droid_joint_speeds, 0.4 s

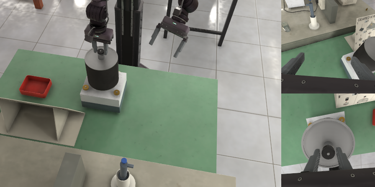R joints 119 6 -115 85 -71 31 -8, 500 1 1109, 0 0 -100, -8 -100 0, 38. L joints 100 95 -89 132 -50 -5 -77, 496 275 1179, 70 -32 -64, -42 -91 0, 110. Torso joints 816. Base. Camera 1376 309 2025, -59 -8 -80, -18 98 4

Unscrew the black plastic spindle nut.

[-0.01, 0.01, 0.01, 0.00, -0.01, -0.01, 2.07, 0.66, -0.01, 0.00, -0.01, 0.00, 0.01, -0.01, -0.01, 0.00, 0.003, 0.000, 0.000, 0.000]
